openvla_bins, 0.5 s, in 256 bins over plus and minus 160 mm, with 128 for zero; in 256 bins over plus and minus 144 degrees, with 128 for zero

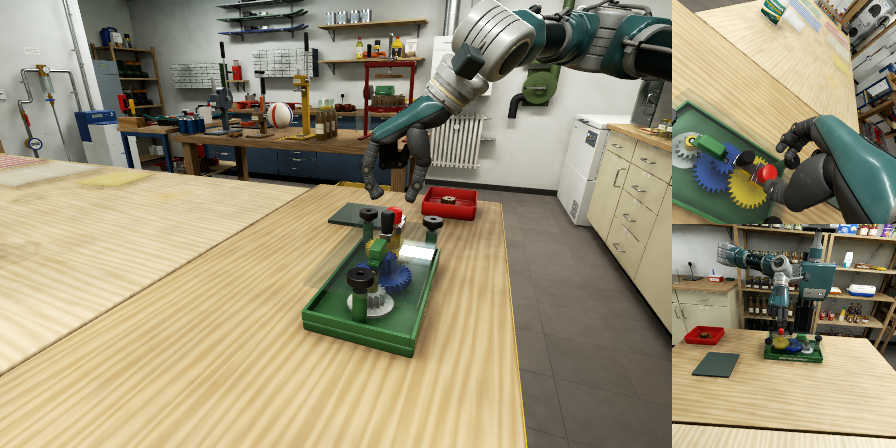R 88 -49 519, 1 93 37, -93 -13 35, 36, tips 19 23 125, 24 75 125, 6 73 126, -10 40 66, -22 39 59. Base. Camera 290, -1 -93 -37

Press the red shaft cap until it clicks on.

128 128 128 128 128 128 76 150 184 88 130 174 106 126 186 109 122 211 153 112 191 152 128 128 128
